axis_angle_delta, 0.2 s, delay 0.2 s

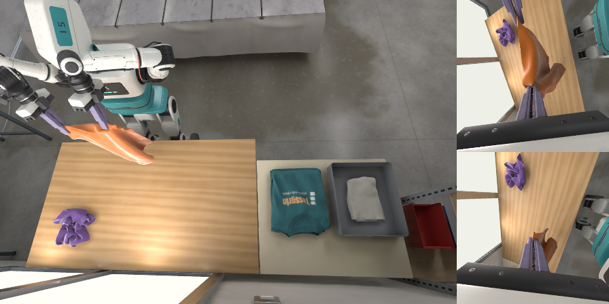R 413 -58 499, 32 23 -92, -95 4 -32, 3. L 417 137 543, 33 -5 -94, -93 16 -34, 4. Base. Camera 844 684 1316, -36 -8 -93, 0 100 -8

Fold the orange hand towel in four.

right position: 0.5 -1.2 5.8; rotation: -0.93 -0.27 -0.26 10.4; gripper: 0.0
left position: 0.2 0.3 1.7; rotation: -0.05 -0.25 0.97 9.0; gripper: 0.0
